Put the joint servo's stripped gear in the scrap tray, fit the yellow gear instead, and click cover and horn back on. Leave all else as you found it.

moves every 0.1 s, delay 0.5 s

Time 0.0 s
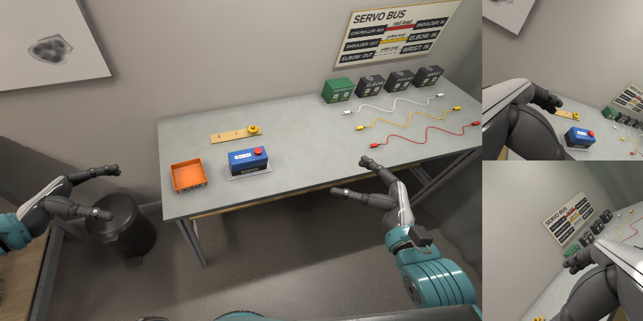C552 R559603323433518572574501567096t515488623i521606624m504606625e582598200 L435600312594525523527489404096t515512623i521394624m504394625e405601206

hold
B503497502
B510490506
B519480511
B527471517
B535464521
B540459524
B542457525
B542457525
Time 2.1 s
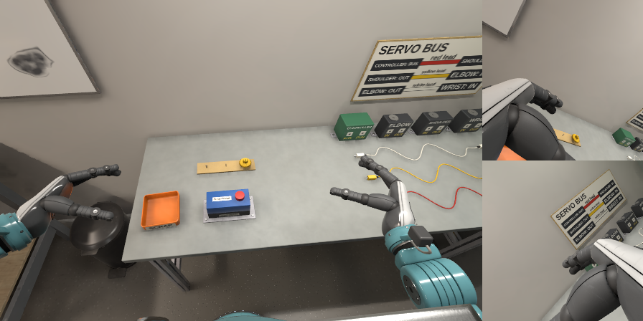C552 R559603323433518572574501568096t515488623i521606624m504606625e582598200 L435600312594525523527489404096t515512623i521394624m504394625e405601207

Lm500501500
Li498500500m500515500
Li496500500m500547485
Li495500500m501555465
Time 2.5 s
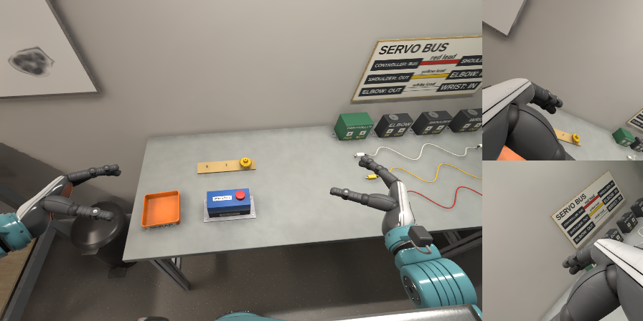C552 R559603323433518572574501567096t515488623i521606624m504606625e582598200 L435600312594525523527489404096t515512623i521394624m504394625e404601206

Lm502542453
Li498500500m502518464
hold
hold
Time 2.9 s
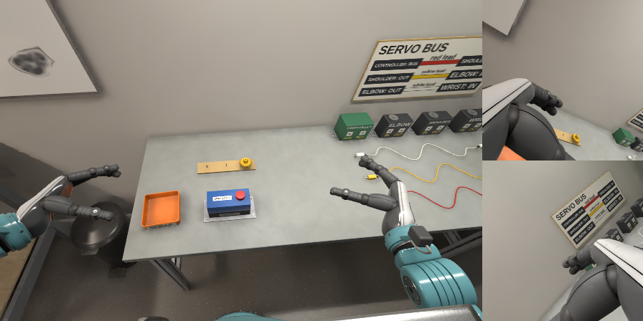C552 R559603323433518572574501567096t515488623i521606624m504606625e582598200 L435600312594525523527489404096t515512623i520394624m504403625e405601206

hold
R495500502499497497500t500505501i500495501m500494500 L506502505500501503500t500495501i499505501m500500499
R490500504498494494500t500511501i500489501m500489500 L512504511500503507500t500489501i499511501
R485501507497491490500t500511501i500488501m500488500 L519505518500504511500t500488501i500508501
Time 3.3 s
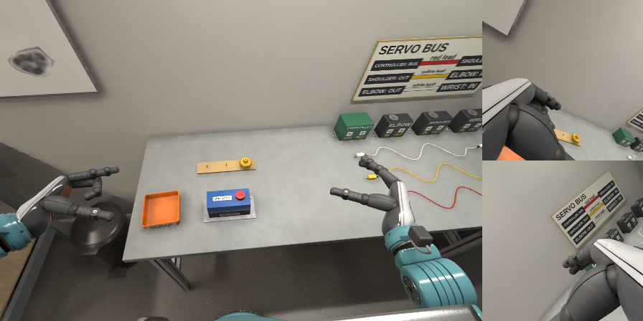C552 R559603323433518572574501567096t515488623i521606624m504606625e582598200 L435600312594525523527489404072t515512623i516396624m506456578e405601206

R480501509497489488500t500512500i500488500m500488500 L525507523500505514500t500494500i500506500
R478500510496488487500t500512500i500489500m500488500 L528508525501506516500t500495500i500504500
R478500509496488486500t500505500i500501500m500497500 L528508525501506516500t500492501i500510501m500500499
R478501509496487486500t500511500i500494500m500496500 L529508525500506516500t500498500i500502500m500501500
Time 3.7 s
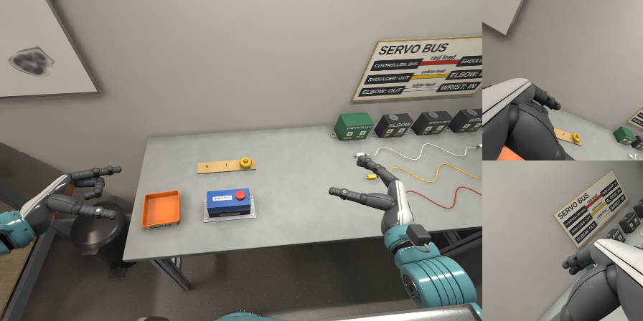C552 R558603323432521570572500570096t515491624i521602625m504603625e583598201 L437601313593528522526490404067t515509624i515398625m506456575e404601207

R478501509496487486500t500502500i500498500 L529508524500506516500m500501500
R478501510496487487500t500504500m500495500 L527507523500505515500m500500501
R478500509496488487500t500501500m500499500 L524506520501504513500
R477500509496488486500t501516498i500491499m500495499 L517505515501503509500
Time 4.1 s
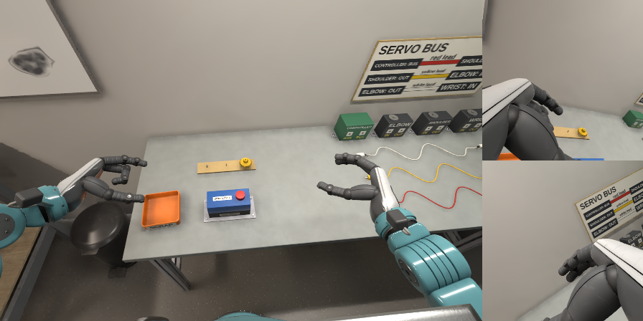C552 R549604326427536558559492580066t515506624i521587626m504587625e594598210 L447604322587547515519495402052t515499624i515407625m506456574e401602220

R477500509496487486500t500501500i500499500m500498500e512491548 L511503510500502506500
R477501509496487486500t500504500i500496500m500496500e508491548 L505501505500501503500
R477501510496488487500t499492500i500502500m500500501e501493546
R477501509496488487500t500495500m500501500e494495545
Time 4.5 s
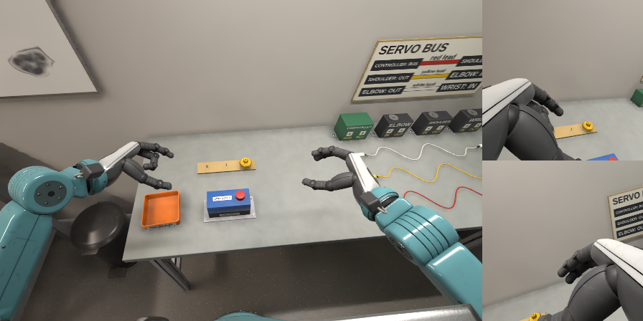C552 R539605330427554541541487590059t515511624i521585626m504584625e605597226 L459608332576565508511499401050t515498624i515409625m506457574e404603237

R477500509496487486500
R476500509496487486500 L500500500
R475500509497487487500
R475501509497487487500
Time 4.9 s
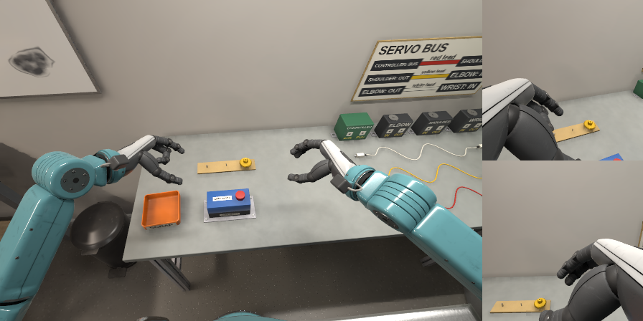C552 R529607333434571525521486597049t515517624i521581626m504581625e609594246 L463610336570571506509500400050t515498624i515409625m506456575e407604245

R476501509496488487500
R477501509496489487500
R479501508497489488500
R484500506498492492500
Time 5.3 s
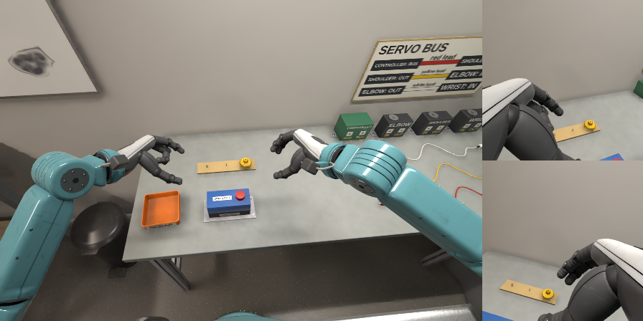C552 R520607336446584509500489599055t515512624i521582625m504583625e605592265 L463610336570571506509500400050t515498624i515409625m506456575e407604245

R490500503498495495500
R495500501499497497500
hold
hold
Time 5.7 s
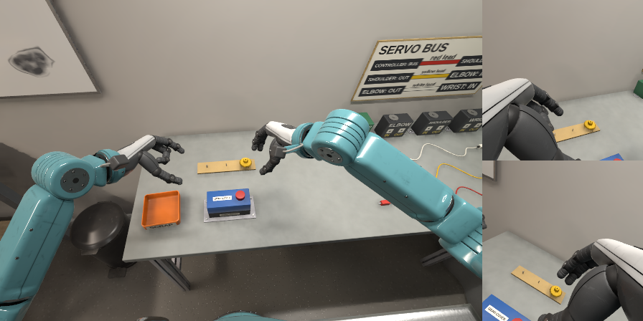C552 R510608340463593496481496598055t515512624i521582625m504583625e594590281 L463610336570571506509500400050t515498624i515409625m506456575e407604245

hold
R500502500 L500503500
R500508501e497512498 L500508500e500507501
R500516501e495524497 L500516500e498515502
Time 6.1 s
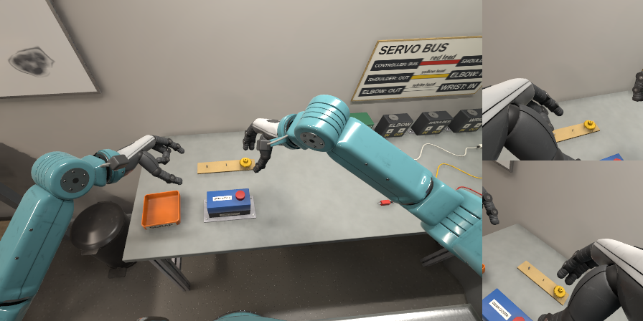C552 R507609341471595492474500597055t515512624i521582625m504583625e588588288 L463610336571571506509500400050t515498624i515409625m506456575e407604245

R500524500e494531497 L500523500499500500500e496520502
R500527500e495532496 L500527501e496521501
R500526500e495531497 L500526500e496521500
R500523500e496528499 L500524500e497521500
R500521500e497527500 L500521500e497520501
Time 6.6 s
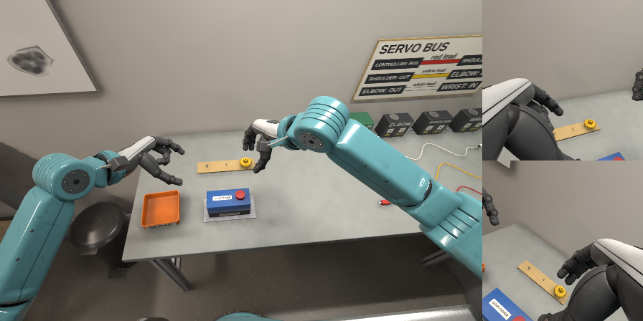C552 R507609341470595492474500597055t515512624i521582625m504583625e588587287 L463610335571571506509500400050t515498624i515409625m506456575e407603244

R500521500e496527500 L500521500e497520501
R500521500e496526500 L500520500e497520501
R500519500e496525501 L500519500e497520502
R500519500e496526501 L500519500e496520502
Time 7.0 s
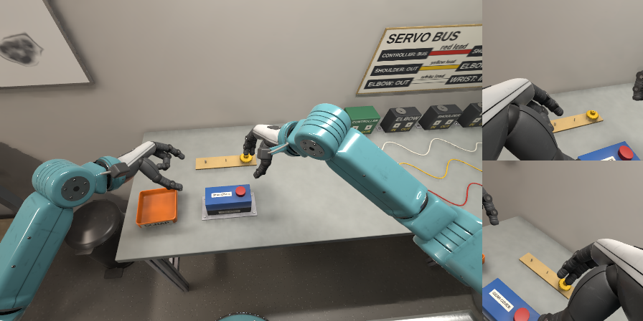C552 R507611338470595492474500597055t515512624i521582625m504583625e586591283 L463612333571571506509499400050t515498624i515409625m506456575e405602242

R500517500e495527502 L500516500e495520503
R500510500e494522502 L501510500e495516504
R500502500e495512501 L500502500501500500500
hold
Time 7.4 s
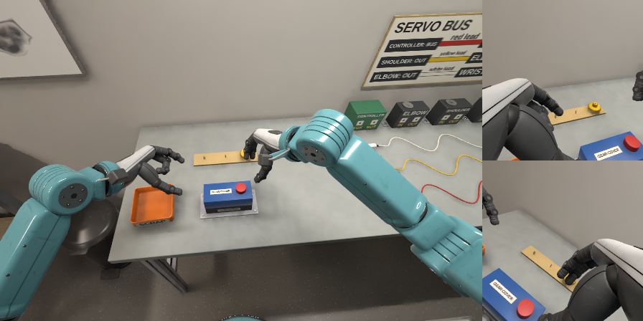C552 R507611335470595492474500597055t515512624i521582625m504583625e585594279 L463612330571571506509499400050t515498624i515409625m506456575e404602239

L500500499
hold
hold
R497504499501499497500t500505500i500496500m500496500
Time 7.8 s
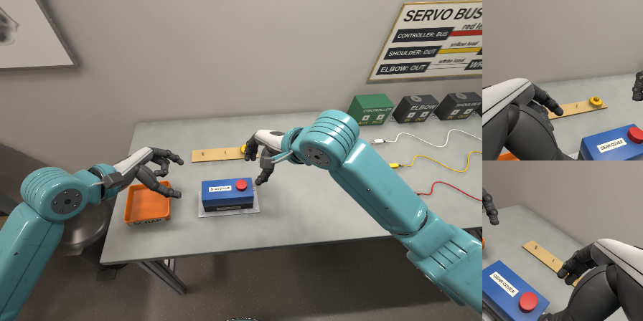C552 R508608332470595492474500597055t515512624i521582625m504583625e583597277 L464610327571571506509500400050t515498624i515409625m506456575e403602237

R493508497502498493500i500495500m500495500
R488512495503497489500t500505500i500495500m500495500
R485514495504496486500t500504500i500495500m500495500
R485514495505496486500t500502500i500498500m500499500
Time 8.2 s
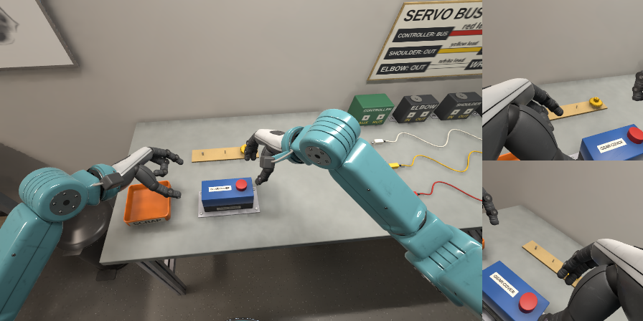C552 R508608332470595492474500597055t515512624i521582625m504583625e583597277 L464609327571571506509500400050t515498624i515409625m506456575e402602237

R487514495504496487500t501514498i500491499m500496499
R491513496503497491500t499500500i500499500m500499500
R495512498502498495500t500511498i500492499m500495499
R498512499t499495501i500503501m500499501
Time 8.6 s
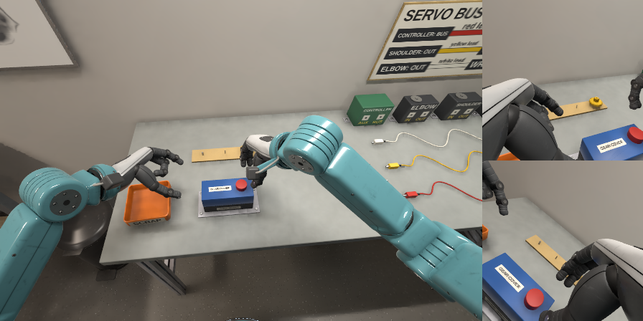C552 R504612331482598495471500596046t515517624i521577625m504578625e579597279 L464609327571571506509500400050t515498624i515409625m506456575e402602237

R499512499500500499500
hold
R500503500
R500501500
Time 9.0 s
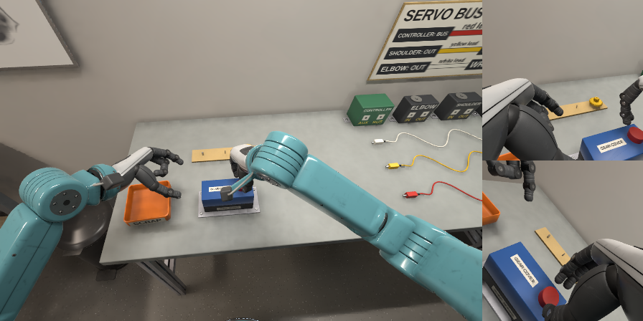C552 R500618329499600500466500594035t515523624i521572625m504574625e573597281 L464609327571571506509500400050t515498624i515409625m506456575e403602237

hold
hold
hold
R500500500i500501500
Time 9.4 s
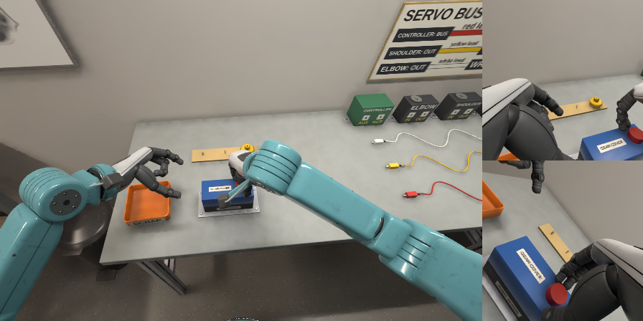C552 R500621329500600500466500594038t515520624i521573626m504573626e572598280 L464609327571571506509500400050t515498624i515409625m506456575e403602237

Ri500501499
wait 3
Ri500500501
hold
hold
Rt500506500i500495500m500494500
Ri500494500
Ri500493500m500494500
Rt500505500i500494500m500494500
Rt500504500i500493500m500494500
Rt500505500i500493500m500494500
Rt500501499i500497499m500498499
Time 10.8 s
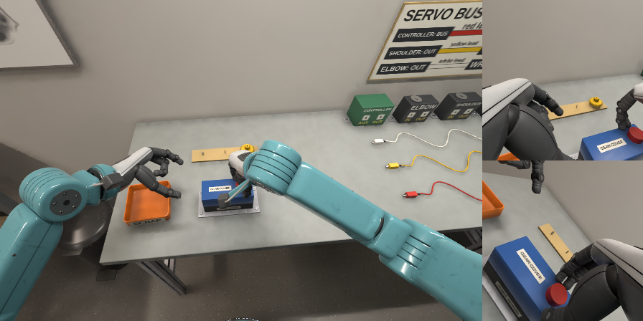C552 R500621329500600500466500594037t515521625i521573626m504572626e572598280 L464609327571571506509500400050t515498624i515409625m506456575e402602237

Rt501511497i500492497m500496498
Rt502520493i499486495m500493496
Rt503526491i499482494m500491496
hold
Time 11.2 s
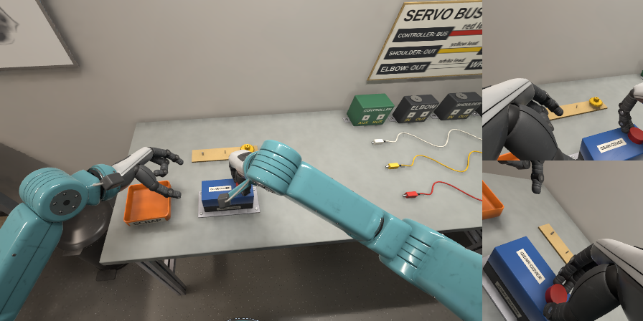C552 R500621329500600500466500594023t515527625i521566626m504565626e572598280 L464609327571571506509500400050t515498624i515409625m506456575e402602237

Ri499482494m501490497
Rm501490496
hold
R500498499
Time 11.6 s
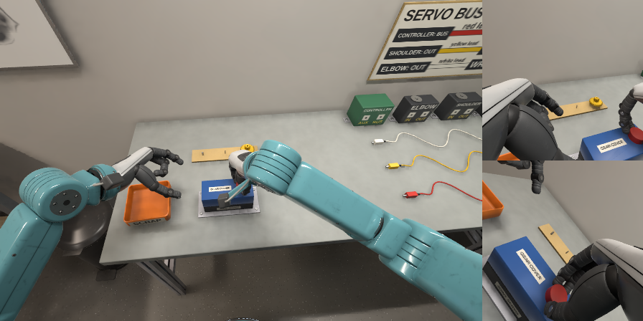C552 R500621329500600500466500594020t515529624i521564626m504564626e572598280 L464609327571571506509500400050t515498624i515409625m506456575e403602237

R500495499
R500494499
hold
hold
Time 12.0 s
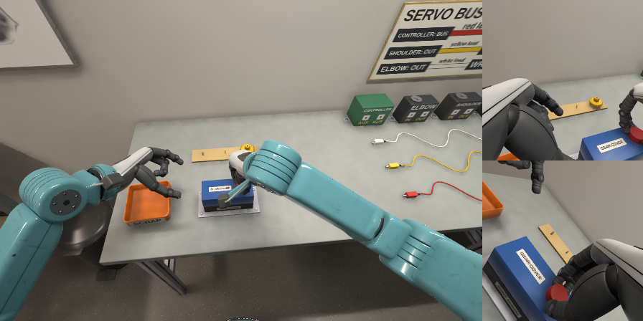C552 R500621329500600500466500594019t515530624i522564626m504563626e572598280 L464609327571571506509500400050t515498624i515409625m506456575e403602237

hold
R500497500t501521493i499485495m501492497
R500493500t501518494i499487495m501493497
R502486500t501516495i499488496
